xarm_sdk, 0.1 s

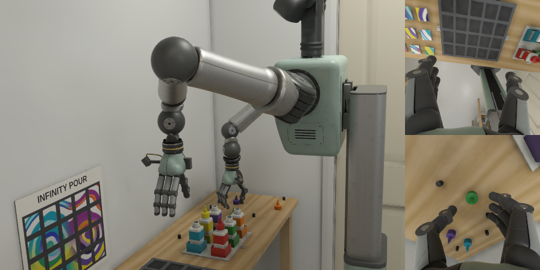R 439 -377 887, -1 1 -100, 69 72 0, 62, tips 0 -40 145, 23 39 147, 0 40 147, -23 39 147. L 392 274 1125, 0 0 -100, 0 -100 0, 126, tips 0 76 145, 23 -74 147, 0 -74 147, -23 -74 147. Base. Camera -159 1394 1575, 37 -91 -20, -93 -37 -4
right.set_servo_cartesian([438.6, -376.6, 887.4, 179.9, -0.6, 136.0])
right.set_gripper_position(418)
right.move_thumb(0.0, -40.1, 144.9)
right.move_index(23.0, 38.7, 146.5)
right.move_middle(0.0, 39.7, 146.8)
right.move_ring(-23.0, 38.7, 146.6)
left.set_servo_cartesian([392.2, 273.9, 1125.3, -179.9, 0.1, 0.0])
left.set_gripper_position(850)
left.move_thumb(0.0, 75.7, 144.9)
left.move_index(23.0, -74.1, 146.5)
left.move_middle(0.0, -74.1, 146.5)
left.move_ring(-23.0, -74.1, 146.5)
base.move(0.0, 0.0, 0.0)

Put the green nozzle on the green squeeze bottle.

right.set_servo_cartesian([438.2, -375.9, 882.0, 179.9, -0.7, 136.0])
right.set_gripper_position(411)
right.move_thumb(0.0, -38.3, 144.9)
right.move_index(23.0, 37.3, 146.6)
right.move_middle(0.0, 37.5, 146.8)
right.move_ring(-23.0, 36.9, 146.6)
left.set_servo_cartesian([392.0, 273.7, 1125.3, -180.0, 0.1, 0.0])
base.move(0.2, 0.1, 0.0)
